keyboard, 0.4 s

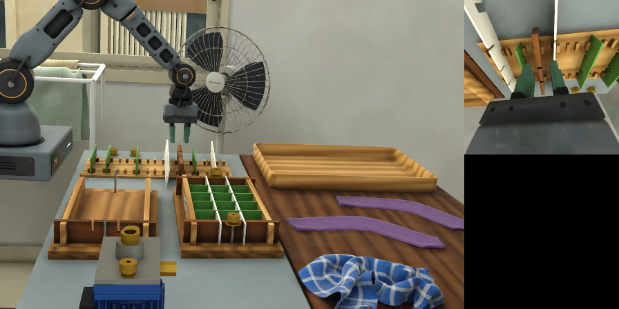R -128 438 1705, 0 100 -1, -98 0 -21, 30. Base. Camera 563, 2 27 96, 100 -7 0

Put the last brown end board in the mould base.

> d5 f18 w28 e4
